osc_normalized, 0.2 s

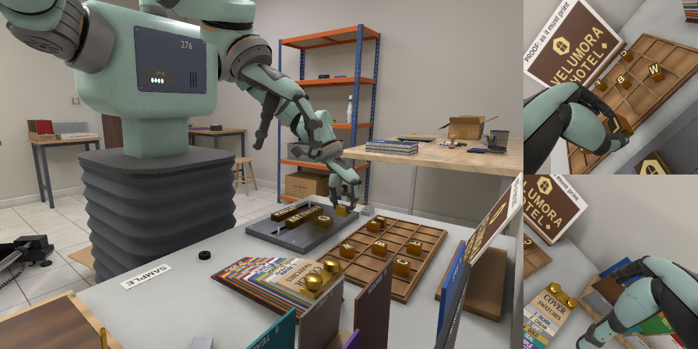R 467 -86 250, 0 0 -100, 100 0 0, 81, tips 13 -10 103, 18 89 104, 3 90 105. L 428 200 77, -5 -1 -100, -100 2 5, 10, tips 13 -23 104, 13 -56 105, 6 -36 54. Base. Camera 713 -421 303, -64 74 -22, 76 65 0

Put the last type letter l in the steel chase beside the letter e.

[0.000, 0.000, 0.000, 0.000, 0.000, 0.000, -1.00, 0.000, 0.000, 0.000, 0.000, 0.000, 0.000, 0.000, 0.000, 0.000, -0.284, 0.093, -0.009, 0.007, 0.024, 0.013, 1.00, 0.000, 0.000, 0.000, 0.000, 0.000, 0.000, 0.000, -0.006, -0.005, 0.000, 0.000, 0.000]
